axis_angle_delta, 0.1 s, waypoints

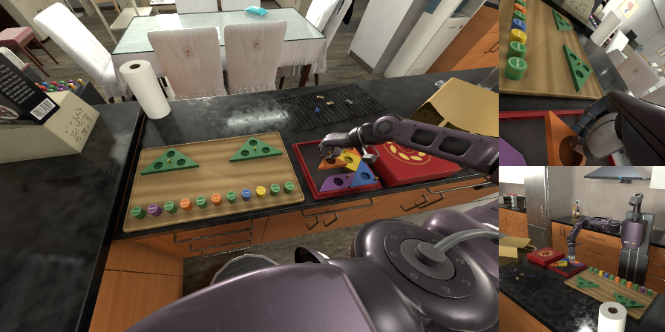R 375 -390 73, 0 0 -100, 80 59 0, 1, tips 13 30 104, 20 44 105, 5 44 105, -8 35 47, -18 35 42. Base. Head -19 56. Camera 117 -27 547, 54 -18 -83, -32 -95 0

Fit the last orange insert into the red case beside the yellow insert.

position: -1.4 -3.4 -0.7; rotation: -0.65 0.37 -0.66 0.5; gripper: 0.0; thumb: 0.1 1.1 -0.3; index: -0.1 -0.5 -0.2; middle: 0.0 -0.4 -0.2; ring: 0.0 0.0 0.0; little: 0.0 0.0 0.0
base: 0.0 0.1 0.0
head: 0.2 -0.1
